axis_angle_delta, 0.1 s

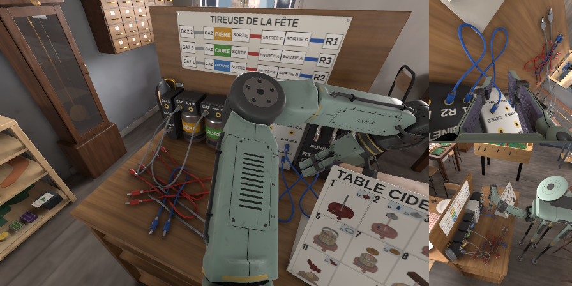R 702 -92 151, 0 57 -82, -51 71 49, 30. Base. Camera 235 33 563, 72 30 -63, 38 -92 0

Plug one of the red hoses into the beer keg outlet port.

position: -2.5 4.8 0.3; rotation: -0.26 -0.08 0.96 22.3
base: 0.0 0.0 0.0
